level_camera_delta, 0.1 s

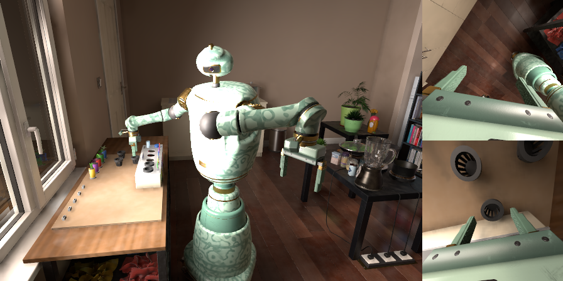R -509 678 1654, -1 100 0, -14 0 99, 76. L 278 380 720, 0 100 0, -62 0 78, 110. Base. Camera 772, 0 33 94, 100 -1 0

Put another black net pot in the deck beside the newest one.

R501506500 L500500500 B500500500
